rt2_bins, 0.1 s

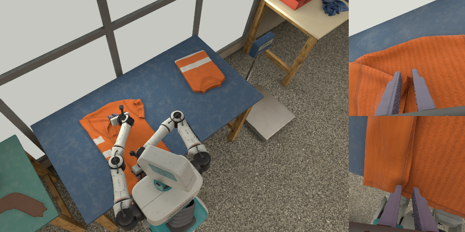R 237 45 29, -20 24 -95, 6 -96 -26, 22. L 741 -41 34, 74 15 -65, -2 -97 -24, 22. Base. Camera -229 217 1684, 37 -32 -87, -62 -79 3

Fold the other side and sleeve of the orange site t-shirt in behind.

0 128 127 130 128 128 128 211 127 128 130 128 128 128 210 128 128 128
